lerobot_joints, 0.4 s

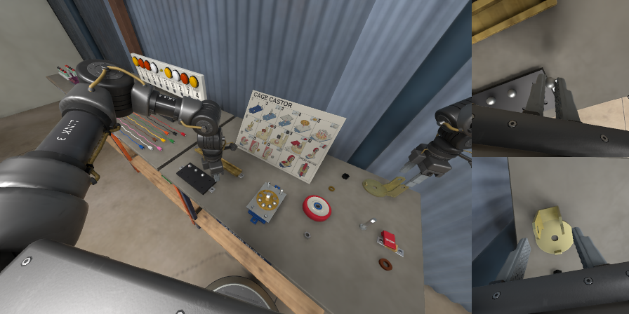R joints 101 31 -140 37 -68 40 18, 635 -533 110, 0 0 -100, -99 15 0, 60. L joints 101 25 -117 107 -66 3 -69, 499 193 60, 1 0 -100, -86 -51 -1, 15. Torso joints 736. Base. Camera 128 20 594, 68 16 -72, 23 -97 0
{"right_j1.pos": 101.0, "right_j2.pos": 31.4, "right_j3.pos": -140.1, "right_j4.pos": 36.9, "right_j5.pos": -68.2, "right_j6.pos": 40.3, "right_j7.pos": 18.1, "right_grip.pos": 55, "left_j1.pos": 101.2, "left_j2.pos": 24.9, "left_j3.pos": -116.6, "left_j4.pos": 106.8, "left_j5.pos": -66.3, "left_j6.pos": 3.3, "left_j7.pos": -69.1, "left_grip.pos": 13, "t1.pos": 736.5, "forward.pos": 0.0, "left.pos": 0.0, "turn_left.pos": 0.0}

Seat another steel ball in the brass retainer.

{"right_j1.pos": 100.9, "right_j2.pos": 31.5, "right_j3.pos": -139.9, "right_j4.pos": 37.1, "right_j5.pos": -68.1, "right_j6.pos": 40.1, "right_j7.pos": 18.2, "right_grip.pos": 55, "left_j1.pos": 101.8, "left_j2.pos": 11.7, "left_j3.pos": -110.2, "left_j4.pos": 103.4, "left_j5.pos": -70.3, "left_j6.pos": 7.3, "left_j7.pos": -44.2, "left_grip.pos": 10, "t1.pos": 738.0, "forward.pos": 0.0, "left.pos": 0.0, "turn_left.pos": 0.0}
